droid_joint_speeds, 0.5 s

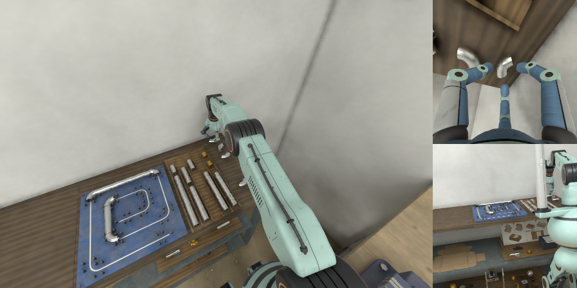R joints 11 68 34 2 63 -8, 705 -144 852, 13 -3 -99, 99 -7 13, 47, tips 0 -32 147, 28 16 147, -27 16 147. Torso joints 276. Base. Camera 45 173 1529, 63 -32 -71, -45 -89 0

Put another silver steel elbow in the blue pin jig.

[0.00, 0.05, -0.02, 0.00, -0.04, 0.00, 0.67, 0.000, 0.000, 0.000, 0.000, 0.000, 0.000, 0.000, 0.000, 0.000, 0.000, 0.000, 0.000, 0.000]
